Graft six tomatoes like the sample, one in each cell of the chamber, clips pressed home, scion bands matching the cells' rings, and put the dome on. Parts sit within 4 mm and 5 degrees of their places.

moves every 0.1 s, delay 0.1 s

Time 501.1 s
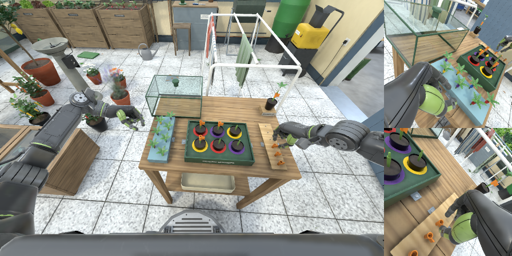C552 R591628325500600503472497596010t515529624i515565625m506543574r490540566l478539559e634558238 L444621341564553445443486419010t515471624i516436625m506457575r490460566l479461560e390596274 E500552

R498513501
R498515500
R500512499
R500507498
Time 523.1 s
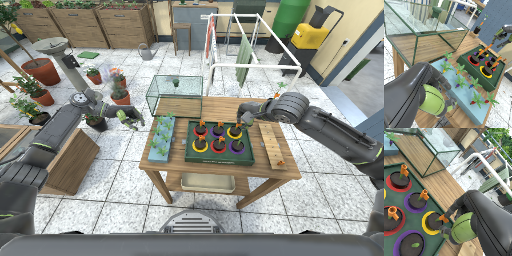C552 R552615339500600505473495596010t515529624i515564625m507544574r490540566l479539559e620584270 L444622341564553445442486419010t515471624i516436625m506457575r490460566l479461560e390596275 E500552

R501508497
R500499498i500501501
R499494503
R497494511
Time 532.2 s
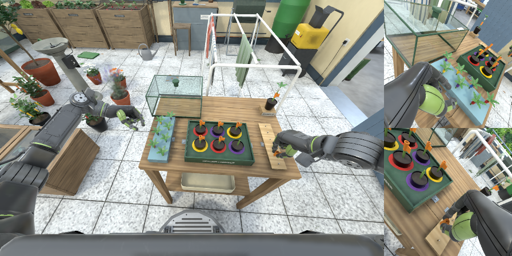C552 R578620311501600502472498596000t515535624i517555626m506544567r490541559l479540553e634550233 L444621342564553445442486419010t515471624i516436625m506457575r490460566l479461560e390596275 E500552

R452482520
R452482520t503514496m500501498r500501499
R458487517e473540555
R470498510t503513496m500501499r500501499l500501499
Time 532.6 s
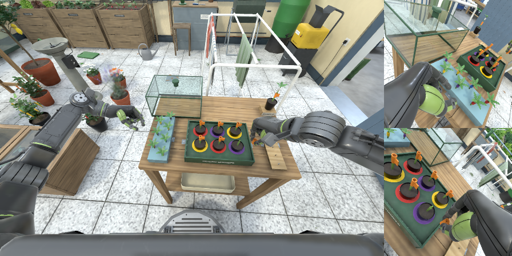C552 R557613320500600502473498596000t515535624i517555626m506544564r490541557l478541551e629577256 L444621341564553445442486419010t515471624i516436625m506457575r490460566l479461560e390596274 E500552

R484505505501500500500
hold
R500501499
hold
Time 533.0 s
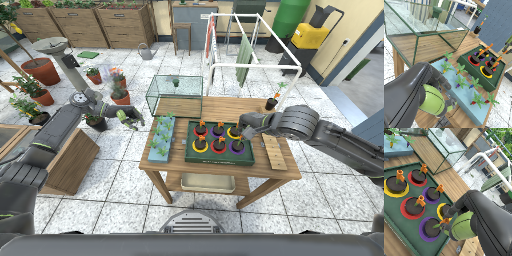C552 R548613323500600503472497596000t516535624i517555626m506545563r490542556l478542551e623584265 L444622341564553445442486419010t515471624i516436625m506457575r490460566l479461560e390596274 E500552

hold
R500503499
R501506499
R501506499
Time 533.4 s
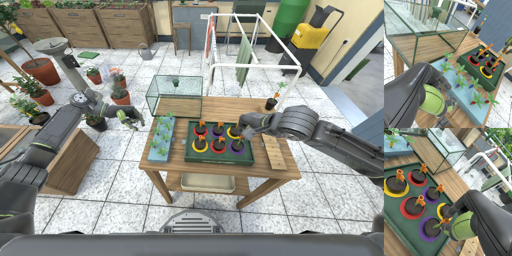C552 R548614324500600503472497596000t516535624i517555626m506545563r490542556l478542551e623584265 L444622341564553445443486419010t515471624i516436625m506457575r490460566l479461560e390596274 E500552

R500506499499500500500
R500506499
R500506499
hold
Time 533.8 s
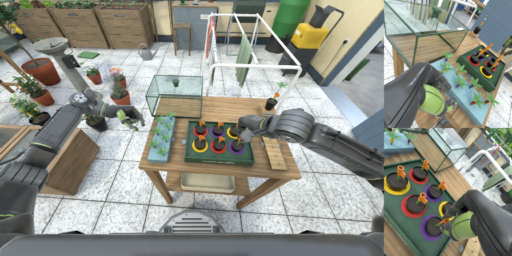C552 R548617324500600502472498596000t516535624i517555626m506545563r490542556l478542551e623585265 L444622341564553445442486419010t515471624i516436625m506457575r490460566l479461560e390596274 E500552

hold
hold
Rt501507498i501493498
Rt500499500i500499500
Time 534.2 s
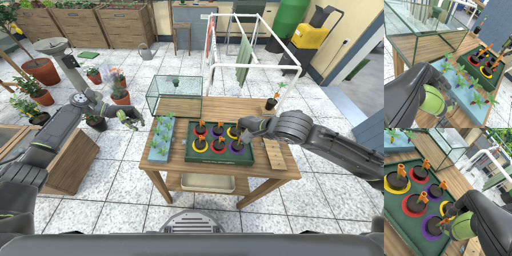C552 R549618324500600502472498596000t516535624i517555626m506545563r490542556l478542551e623585264 L444622341564553445442486419010t515471624i516436625m506457575r490460566l479461560e390596274 E500552

Rt500498500i500502500
Rt500496500i500504500
Rt500492500i499510499m500499503r500499502l500499501
Ri498510499m500498506r500497503l501498505
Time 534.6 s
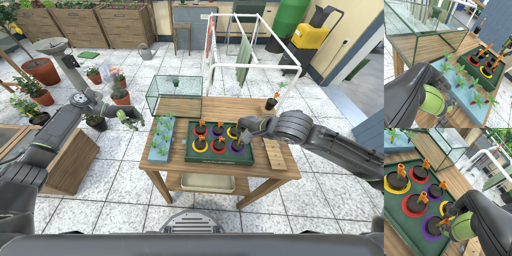C552 R549618324500600502472498596004t515533625i517557627m506545563r490542556l478542551e623585264 L444622341564553445442486419010t515471624i516436625m506457575r490460566l479461560e390596274 E500552

Rt500498500i499506499m500499504r500498506l500499504
Ri499501500m500498505l501498504
R501494498m500498504r500500503l501499505
R501485498501500499500r500500502l501499504
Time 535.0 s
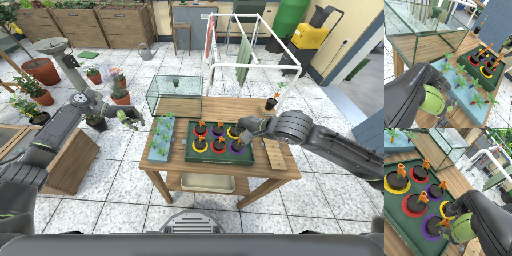C552 R549618324500600502472498596012t516528625i516566626m506544568r490540561l478540555e623585264 L444622341564553445442486419010t515471624i516436625m506457575r490460566l479461560e390596274 E500552

R501482495m500500502r500500502
R503488488m500501502r500500502
R504497486r500500502l500500501
R503502490r500500502
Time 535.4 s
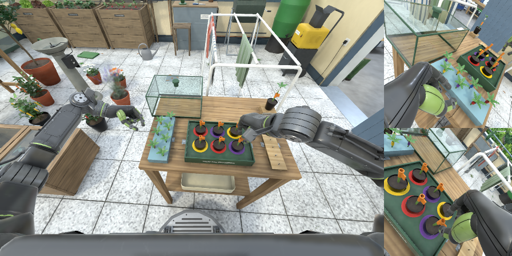C552 R549613321501600503472497596010t516529624i515565626m506542572r490540564l479539559e624583264 L444622341564553445442486419010t515471624i516436625m506457575r490460566l479461560e390596274 E500552

R502506495m500501502
R501508497
R500509498
R500513497
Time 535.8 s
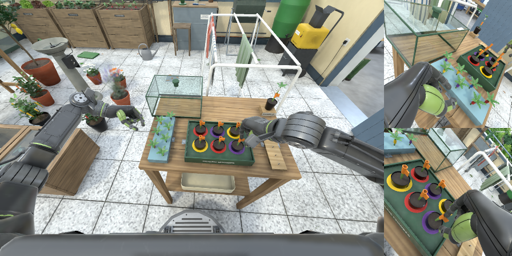C552 R550614319500600504473496596010t516529624i515565626m506543574r490540566l479539560e625582262 L444622341564553445443486419010t515471624i516436625m506457575r490460566l479461560e390596274 E500552

R501513496
R501513496i500501500
R500508497
R500499498
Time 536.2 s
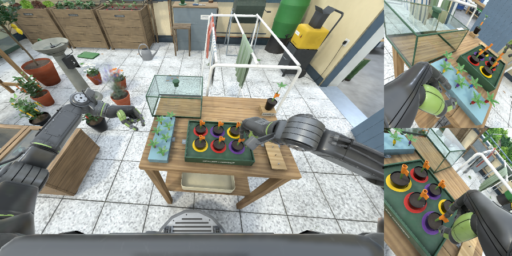C551 R550615320500600506473494596010t516529624i515564625m506543574r490540566l479539560e626582261 L444622342564553445442487419010t515471624i516436625m506457575r490460566l479461560e391596275 E500552

R499494503
R497494511
R496499511
R498507507
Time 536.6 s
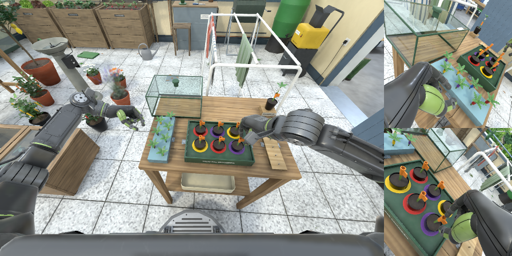C552 R549613321501600503472497596010t516529624i515564625m506543574r490540566l479539560e624583264 L444622341564553445442486419010t515471624i516436625m506457575r490460566l479461560e390596274 E500552

R499511502
R500511500
R500507499
hold
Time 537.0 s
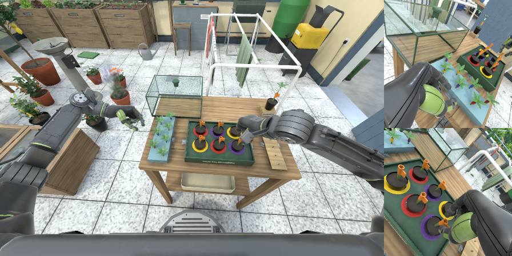C552 R549617323501600503472498596010t516529624i515564625m506543574r490540566l479539560e623585264 L444621341564553445443486419010t515471624i516436625m506457575r490460566l479461560e390596274 E500552

hold
hold
Rt499505500i500496500
hold
Rt499505500i500496500
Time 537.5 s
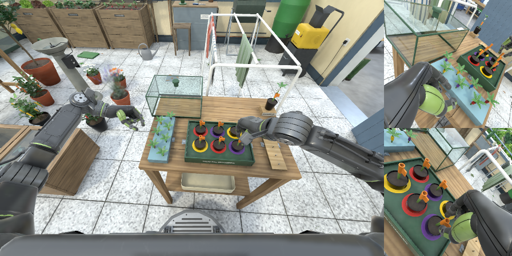C552 R549618323501600503472498596007t515531625i515563625m506543574r490540566l479539560e623586264 L444622341564553445443486419010t515471624i516436625m506457575r490460566l479461560e390596274 E500552

Rt500505500i500496500
Rt500505500i500496500
Rt500505500i500496500
Rt500502499i500499499
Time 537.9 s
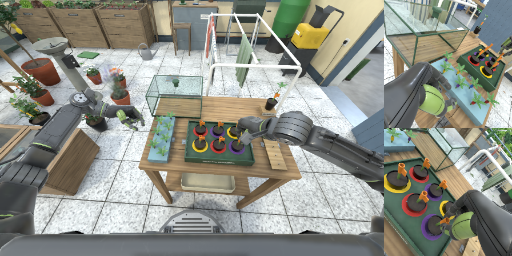C552 R549618323501600503472498596000t515536625i516559626m506543574r490540566l479539560e623586264 L444622341564553445442486419010t515471624i516436625m506457575r490460566l479461560e390596274 E500552

Rt501506498i501494498m500500499r500500499l500500499
Rt502511496i502490496m500500497r500500497l501500497
Rt502513496i502487496
R500498499i502488496m500500497r500500497
R500495499t501512496m500500497r500500497l501501497
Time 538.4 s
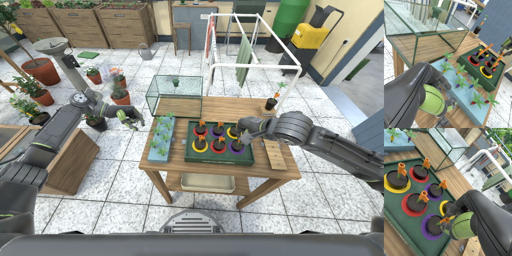C552 R549618323501600503472498596000t515537624i516558625m507544572r490540563l479539557e623585264 L444622341564553445442486419010t515471624i516436625m506457575r490460566l479461560e390596274 E500552

R500494499m500500497
Rm500500497r500500497
Rm500500497r500501497l500500498
hold
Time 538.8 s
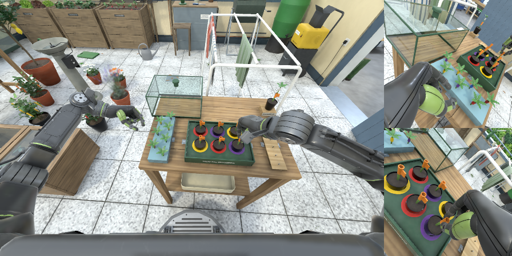C552 R549617323501600503472498596000t515537624i516558625m507544569r490540560l479540555e623585264 L444622341564553445442486419010t515471624i516436625m506457575r490460566l479461560e390596274 E500552

Rm500500497r500501498l500500498
R500501499
R500504499m500500497r500501498l500501499
R501504499
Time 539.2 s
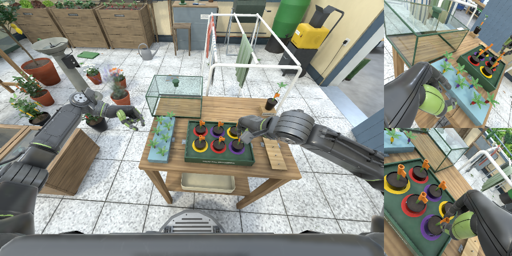C552 R549617323501600503472498596000t515537624i516558625m507544566r490541558l479540552e623585264 L444622341564553445442486419010t515471624i516436625m506457575r490460566l479461560e390596274 E500552

R501502499
Rm500501498r499501499l500501499
hold
hold
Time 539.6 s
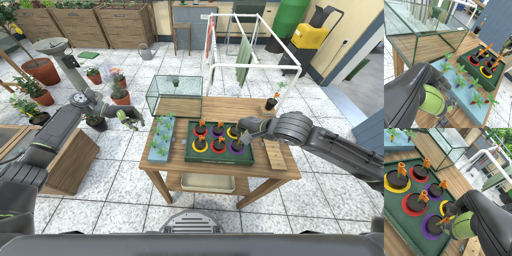C552 R549619323501600503472497596000t515537624i516558625m507544563r490542556l478541551e623586264 L444622341564553445443486419010t515471624i516436625m506457575r490460566l479461560e390596274 E500552

Rt501506498i501494498m500500501 L502501499501497500500
Rt501500500i500499500m500499501r501500500l500499501 L504504498502492500500
Rt500498500i500502500 L505507496503488500500
Rt500496500i500504500 L505507495504485500500
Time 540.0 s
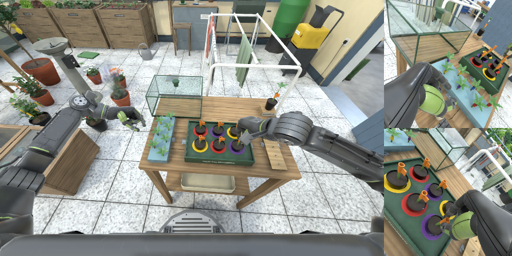C552 R549619323501600503472498596000t515536624i516558625m507544563r490542556l478541551e623586264 L445623341568554451449488415010t515471624i516436625m506457575r490460566l479461560e389597271 E500552

Rt500493500i499507500m500500502r500499502l501500502 L506508495504483500500
R500497499m500498504r499498506l500500503 L507508496504483500500
R501488499t500496500i499503500m500499507r499500505l500499503 L507509496504484500500
R504480498501499502500t500499500m500500504r500499503l501498503 L507509495504484500500
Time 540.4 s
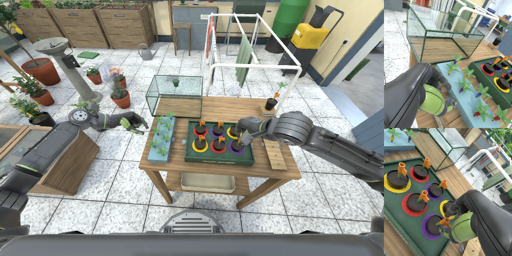C552 R549618323501600502472498596009t515530624i515565625m507543566r490540560l478540554e623586264 L448627341577557472471493405010t515471624i516436625m506457575r490460566l479461560e384599260 E500552

R516483495501495507500m500500503r500500502l501498503 L507509495504483500500
R528491490502492511500m499500502r500500502l501499503 L507507495504484500500
R535496488503490514500r500500502 L507505496503488499500
R534499488503489515500m500500502r500500502 L505504497502491499500
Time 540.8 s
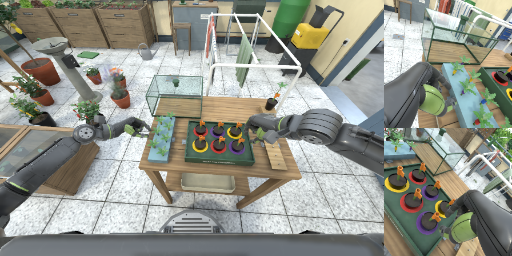C552 R556613321489599504465492593009t515529624i515565625m506542570r490541563l479538557e630575253 L451631340581558494494498400010t515471624i516436625m506457575r490460566l479461560e380598250 E500552

R529499491503491513500m500500502r500500502l500500501
R523499494502494510500m500500502r500500502 L500500500
R520500495502495508500r500500502l500501501
R519501495502495508500m500501502e499486485
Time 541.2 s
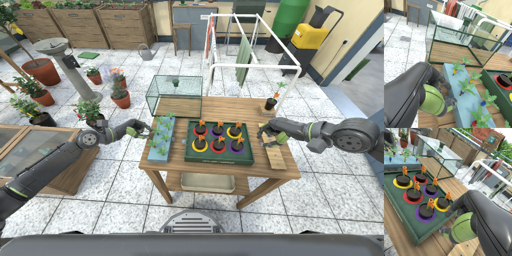C552 R567612317472596505456482588009t515529624i515565625m506542572r490540565l479538559e634553236 L452632340582557499500499400010t515471624i516436625m506457575r490460566l479461560e379598248 E500552

R520501495502494508500 L500499499501500500500
R520499495502494508500 L500499499
R520500493501494508500
R524501492502492510500
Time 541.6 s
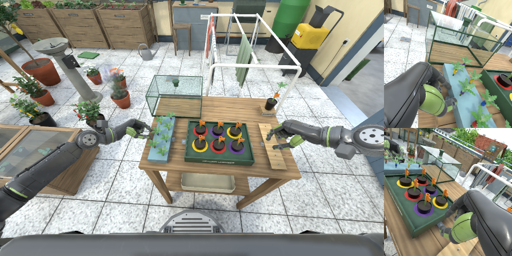C552 R576613315461592505452475584010t515529624i515565625m506543574r490540566l479539559e634548230 L452632340582557500500500400010t515471624i516436625m506457575r490460566l479461560e379598248 E500552

R528501491503490513500
R525499493503492512500e501511497
R519499495503494509500e501515497
R510499497e501513498
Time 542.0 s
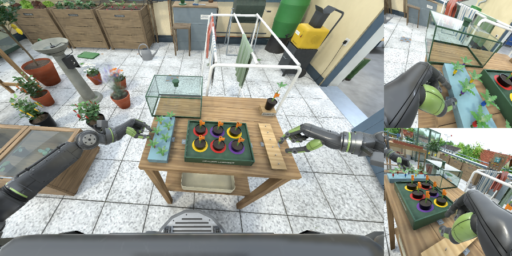C552 R586613312446584503448464577010t515529624i515565625m506543574r490540566l479539559e634551227 L452632340582557500500500400010t515471624i516436625m506457575r490460566l479461560e379598248 E500552

R503500498500498501500
hold
hold
hold
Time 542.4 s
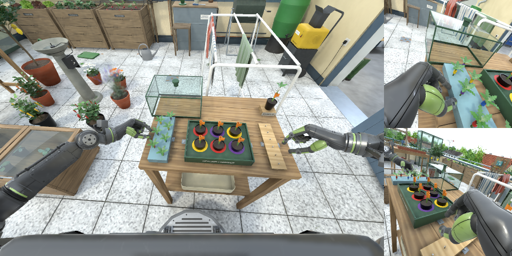C552 R588613311444583502447462576010t515529624i515565625m506543574r490540566l479539559e634554226 L452632340582557500500500400010t515471624i516436625m506457575r490460566l479461560e379598248 E500552

hold
hold
R498499500 L498500500
hold
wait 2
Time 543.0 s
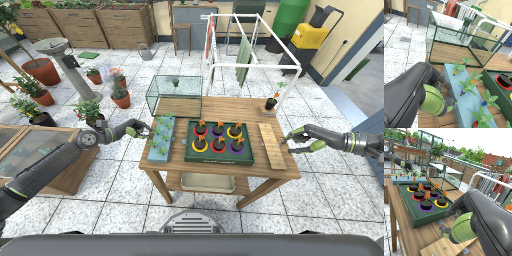C552 R587613312444583502447462576010t515529624i515565625m506543574r490540566l479539559e634554227 L452632340582557500500500400010t515471624i516436625m506457575r490460566l479461560e379598248 E500552

R500499499 L507499499
L514499499
L516499500499499500500
L514499500
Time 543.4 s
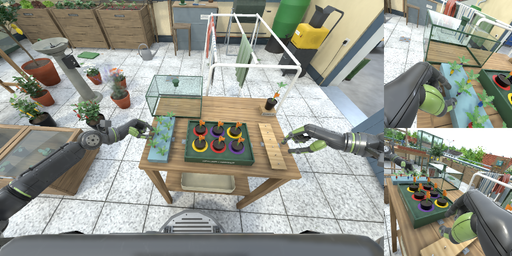C552 R587613311444583502447462576010t515529624i515565625m506543574r490540566l479539559e634554227 L455632340582557499500500400010t515471624i516436625m506457575r490460566l479461560e380599249 E500552

L513499500500500500500
L511499499
L506499500
hold
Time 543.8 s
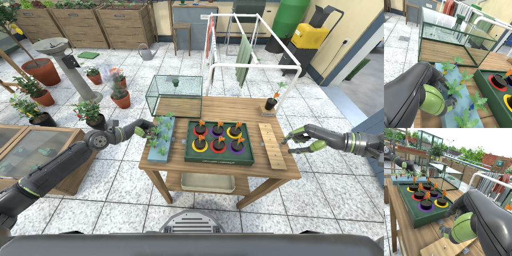C552 R587613311444583502447462576010t515529624i515565625m506543574r490540566l479539559e634554227 L461632340582557499500499400010t515471624i516436625m506457575r490460566l479461560e381601251 E500552

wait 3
Lt500496500i500503500
hold
hold
Lt500497500i500503500
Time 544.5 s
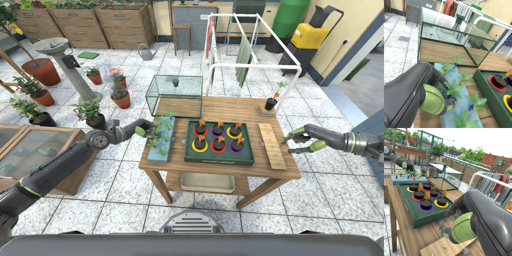C552 R587613311444583502447462576010t515529624i515565625m506543574r490540566l479539559e634554227 L461632340582557499500499400007t515469624i516438625m506457574r490460566l479461560e382601251 E500552

Lt500497500i500503500
hold
L500499499t499497500i500503500
Lt499497500i500503500
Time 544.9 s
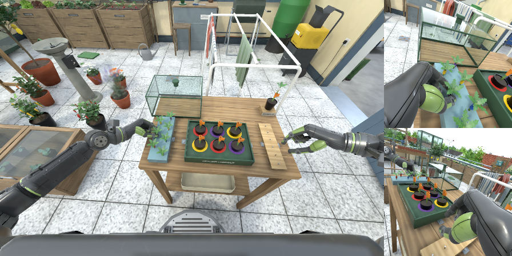C552 R587613311444583502447462576010t515529624i515565625m506543574r490540566l479539559e634554227 L461632340582557499500499400002t516465624i516441625m506457574r490460566l479461560e382601251 E500552

Lt499496500i500503500
Lt500501500i500501500
Lt501496499i501503499m500500499r500500499l500499499
Lt501495498i501505498m500500497r500500497l500500497
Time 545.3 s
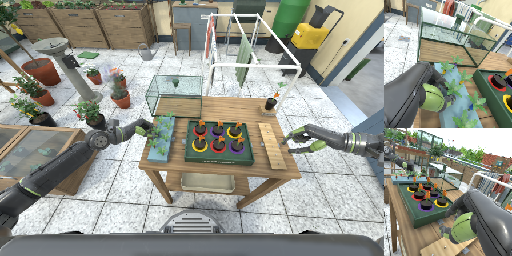C552 R587613311444583502447462576010t515529624i515565625m506543574r490540566l479539559e634554227 L461632340582557499500499400000t515464625i516443625m506457574r490460566l479461560e382601251 E500552

L499498499t501493498l501500497
L499490499m500500497r500500497l501500497
L499481500t500496499i500503499m500500497r500500497l501499498
L500477500m500500497r500499498l500499498
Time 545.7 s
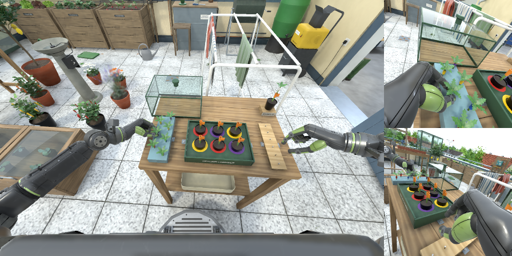C552 R587613311444583502447462576010t515529624i515565625m506543574r490540566l479539559e634554227 L461631340582557499500499400000t515463624i516444625m506457572r490460563l479461557e381600251 E500552

L500477499
L502477499m500500498r500499499
L507477498
L522479495
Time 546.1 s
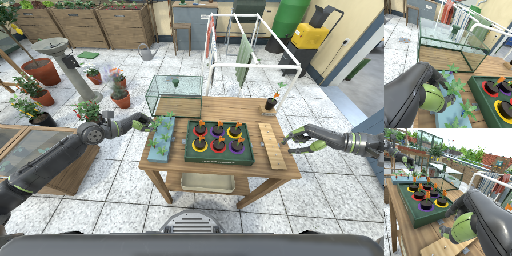C552 R587613311444583502447462576010t515529624i515565625m506543574r490540566l479539559e634554227 L461621340582558499500499400000t515463624i516443625m506456569r490459561l479460555e380597252 E500552

L537483492
L546488490499500499500
L548491489
L548491490
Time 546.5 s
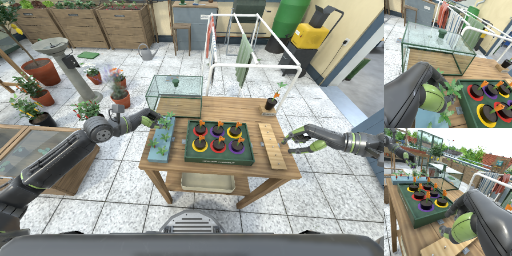C552 R587613311444583502447462576010t515529624i515565625m506543574r490540566l479539559e634554227 L475614337582557499500498400000t515463624i516443625m506456568r490459561l479460555e385602257 E500552

L548491490500500499500
L548492489
L547492489
L547491490e541516520
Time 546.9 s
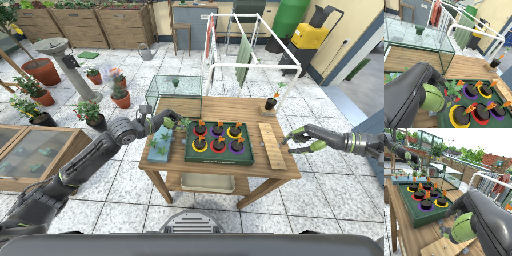C552 R587613311444583502447462576010t515529624i515565625m506543574r490540566l479539559e634554227 L496611333583556498500498400000t515463624i516443625m506456568r490459561l479460555e400613266 E500552

L548492490499500499500e543513520
L547492489
L547492489
L548491489
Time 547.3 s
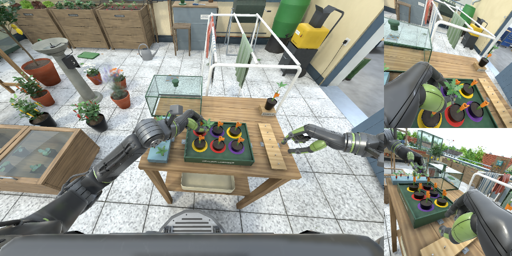C552 R587613311444583502447462576010t515529624i515565625m506543574r490540566l479539559e634554226 L517607328583556498499497400000t515463624i516443625m506456568r490459561l479460555e418620274 E500552

L548491490
L546492490499500499500
L542494490e541499507
L530501492e527499502
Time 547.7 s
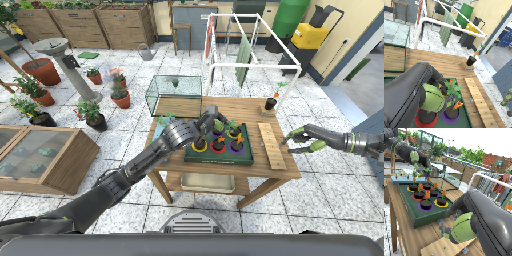C552 R587613311444583502447462576010t515529624i515565625m506543574r490540566l479539559e633554226 L538604324583556497499496400000t515463624i516443625m506456568r490459561l479460555e439622278 E500552

L516508495e513502497
L505507498
L500502499
L499499499
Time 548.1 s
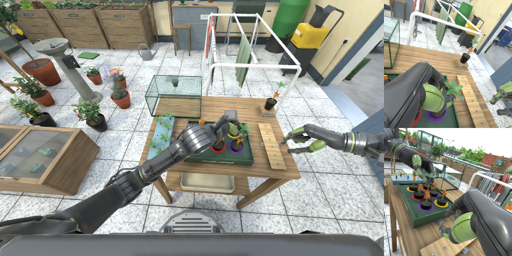C552 R587613311444583502447462576010t515529624i515565625m506543574r490540566l479539559e633554227 L547606322583555497499496400000t515463624i516443625m506456568r490459561l479460555e446622278 E500552

hold
hold
L499501500
L499503501
L499504501
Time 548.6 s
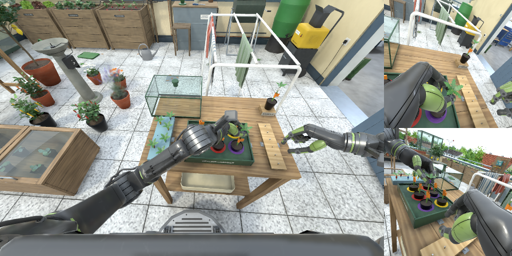C552 R587613311444583502447462576010t515529624i515565625m506543574r490540566l479539559e633554226 L547606322583555497499496400000t515463624i516443625m506456568r490459561l479460555e446623278 E500552

L499504500
L499504499
L499505499
L499506499
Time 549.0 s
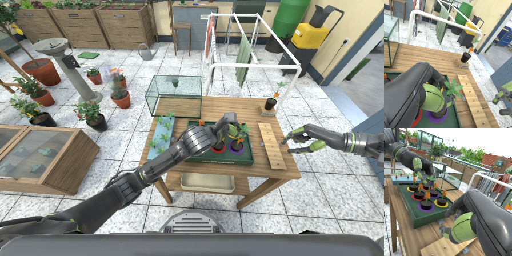C552 R587613311444583502447462576010t515529624i515565625m506543574r490540566l479539559e633554226 L547608323583555497499496400000t515463624i516443625m506456568r490459561l479460555e445623277 E500552

L498506499
L498503499
hold
hold
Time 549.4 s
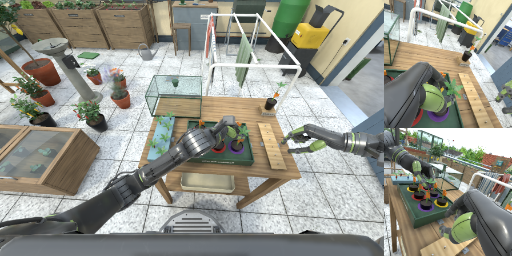C552 R587613311444583502447462576010t515529624i515565625m506543574r490540566l479539559e633554226 L547611323583555497499496400000t515463624i516443625m506456568r490459561l479460555e444624276 E500552

Lt500498500i500501500
Lt499500500i500501500
Lt500502500i500498500
Lt500504500i499496500
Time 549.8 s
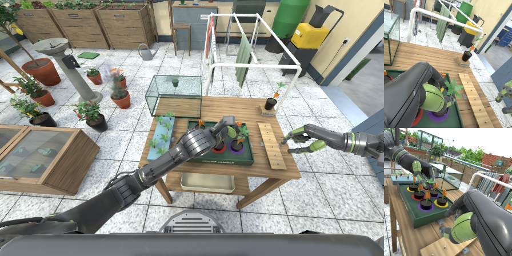C552 R587613311444583502447462576010t515529624i515565625m506543574r490540566l479539559e633554227 L547611323583555497499496400000t515464624i516443625m506456568r490459561l479460555e444624276 E500552

Lt500506500i499493500m500500502r500500501l500500501
Lm500501503r500500502l500500502
Lm500500505r500501503l500501504
Lm500501503r500501503l500501503
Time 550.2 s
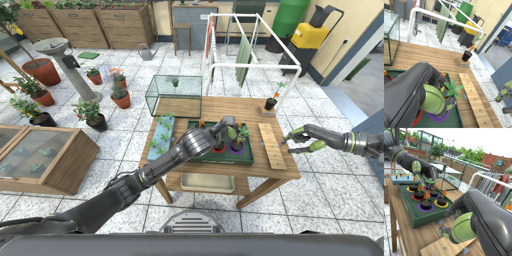C552 R587613311444583502447462576010t515529624i515565625m506543574r490540566l479539559e633554226 L547611323583555497499496400008t515470624i515437625m506457570r490459562l479460556e444624276 E500552

L494499500m500500502l500500502
L484499500m500500502r500500502l500500501
L472499502
L463499504m500499501e467498498
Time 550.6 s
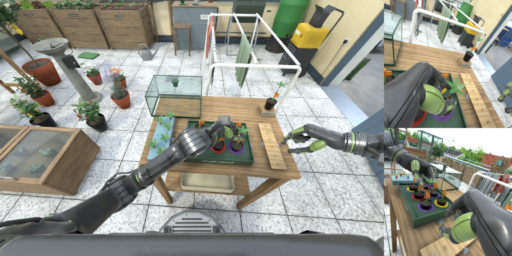C552 R587613311444582502447462576010t515529624i515565625m506543574r490540566l479539559e633554226 L543611323583555497499496400010t515470624i515436625m506457573r491460565l478461559e442624275 E500552

L457500509e460494499
L453501515501500500500e456491498
L450502519e455488496
L449502520e455485495
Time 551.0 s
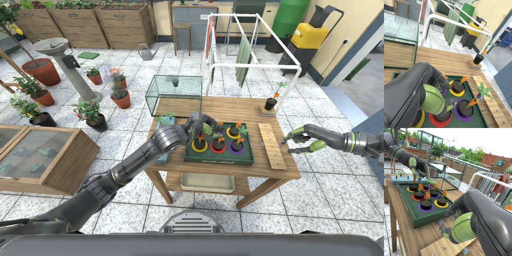C552 R587613311444583502447462576010t515529624i515565625m506543574r490540566l479539559e634554226 L524612328583555498500497400010t515470624i515436625m506456574r491460565l478461559e426622274 E500552

L449501519e456483494
L449501519501500501500e457480492
L448501519e459478491
L449501519e462476490
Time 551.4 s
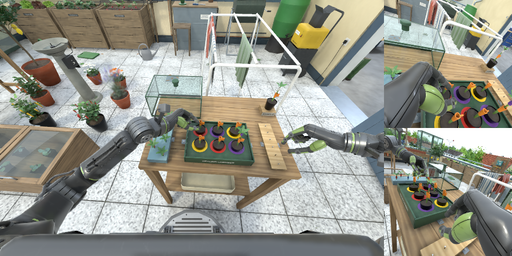C552 R587613311444583502447462576010t515529624i515565625m506543574r490540566l479539559e634554226 L503613337583556498500498400010t515470624i515436625m506456574r491460565l478461559e406615271 E500552

L449502520
L449502520501500500500
L449502519
L449502519501500501500
